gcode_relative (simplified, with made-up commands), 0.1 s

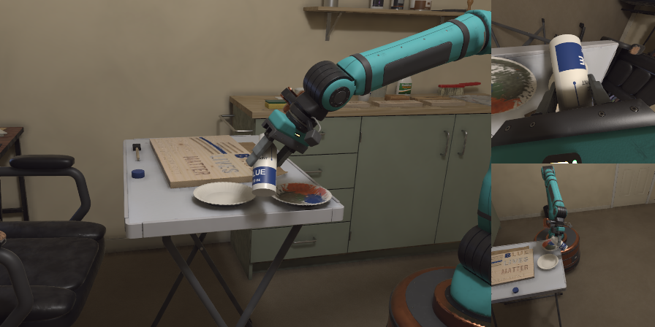R 739 -8 112, 55 -22 -80, 82 34 47, 52. Camera 1026 918 413, -25 -92 -30, -97 25 3

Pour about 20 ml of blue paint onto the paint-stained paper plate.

G91 G1 X-10.6 Y-1.0 Z-2.8 A1.6 B-0.6 C-3.4 S44.8
